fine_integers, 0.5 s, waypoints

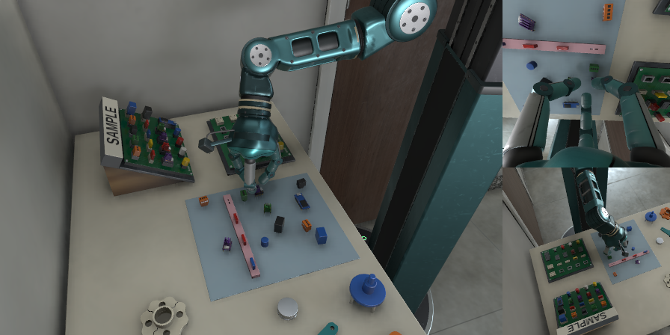R 306 126 829, -1 -1 -100, -10 -100 1, 21, tips 0 -19 152, 16 9 152, -16 9 152. Base. Camera 274 686 1370, 5 -74 -67, -100 -6 0
30575,12637,82912,31263,-1510,-92,2061,0,-1859,15242,1622,936,15201,-1601,925,15244,0,0,0

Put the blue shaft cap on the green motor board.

26680,23636,81789,31037,-4902,43,2073,0,-1825,15282,1545,872,15286,-1620,915,15240,10,1,-3
